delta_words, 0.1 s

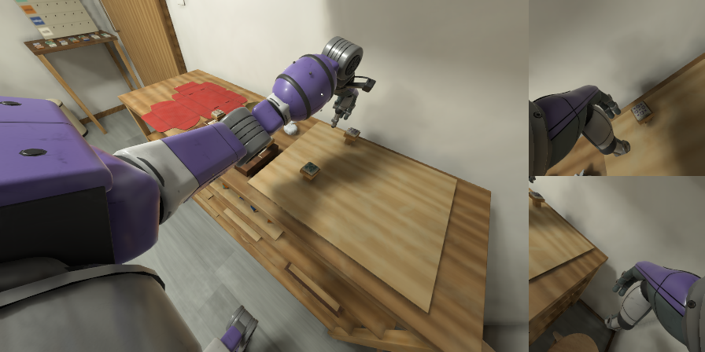R 571 279 15, 0 100 0, 52 0 86, 46, tips 15 16 124, 23 77 125, 6 77 125, -10 40 66. L 252 331 526, -1 100 -1, -67 -1 -74, 54, tips 15 -13 124, 24 -81 126, 6 -81 125, -10 -40 66. Base. Head 41 50. Camera 1230, 0 77 64, 100 0 0

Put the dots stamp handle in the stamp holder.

R right 0 tipaway 0 open 1t500500500i500499500m500499500r500500500 L right 42 down 3 near 11 tipaway 0 close 1t500500500i500500500m500500500r500500500
